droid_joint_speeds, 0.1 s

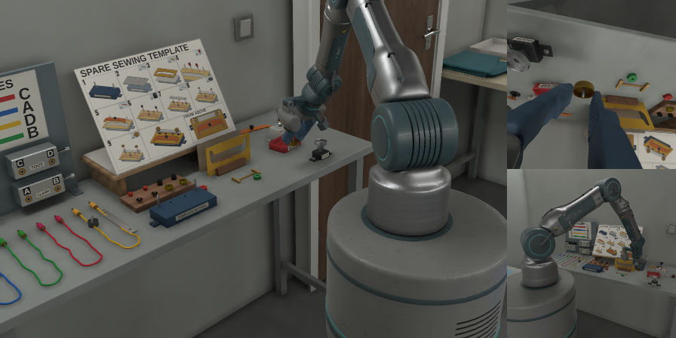R joints 21 53 93 70 21 -89, 708 -177 104, 51 16 -85, -10 99 13, 31. Torso joints 318. Camera -683 747 832, 78 -45 -44, -52 -86 -4

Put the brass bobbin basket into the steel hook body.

[0.27, 0.17, -0.38, -0.41, 0.01, 0.57, 0.76, 0.000]
